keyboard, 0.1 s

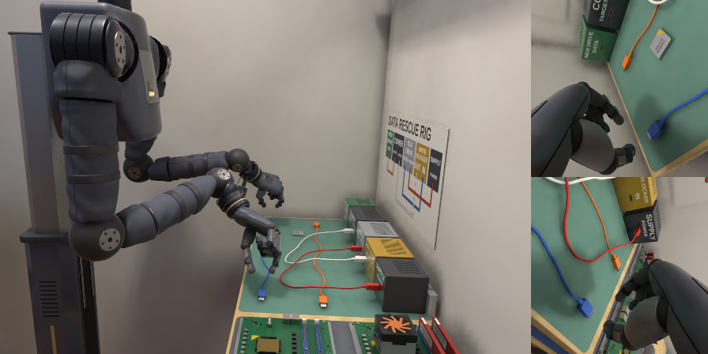R 1 399 847, 1 82 -57, 100 0 2, 16, tips 15 25 124, 15 69 125, 6 43 74, -10 40 66, -21 39 59. L 26 399 1335, 1 82 57, -100 0 3, 17, tips 15 -24 124, 15 -69 125, 6 -43 74, -10 -40 66, -21 -39 60. Base. Camera 466, 0 22 98, 100 -2 0

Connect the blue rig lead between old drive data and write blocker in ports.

R> f5 e1 x1 L> f5 s1 x1
